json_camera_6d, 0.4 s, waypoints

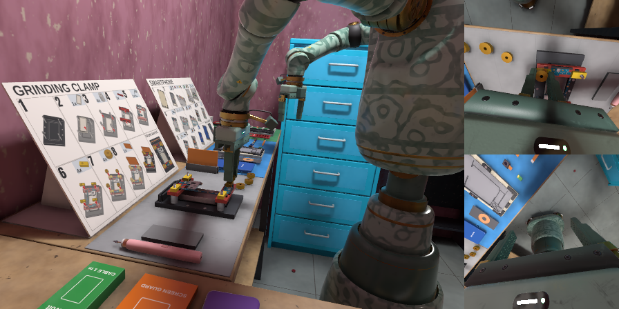R 224 -144 1171, -7 96 27, 70 -15 70, 110. L -3 48 733, -7 96 27, -35 23 -91, 22. Base. Camera 310, 7 -96 -27
{"right": {"position": [0.224, -0.144, 1.171], "rotation": [-0.709, -0.234, 0.666, 0.702, -0.145, 0.697], "gripper": 0.110}, "left": {"position": [-0.003, 0.048, 0.733], "rotation": [0.936, 0.153, -0.317, -0.346, 0.228, -0.910], "gripper": 0.022}, "base": [0.000, 0.000, 0.000]}

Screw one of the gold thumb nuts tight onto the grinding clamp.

{"right": {"position": [0.224, -0.144, 1.171], "rotation": [-0.709, -0.234, 0.665, 0.702, -0.145, 0.697], "gripper": 0.110}, "left": {"position": [-0.004, 0.047, 0.732], "rotation": [0.868, 0.188, -0.460, -0.492, 0.200, -0.847], "gripper": 0.035}, "base": [0.000, 0.000, 0.000]}
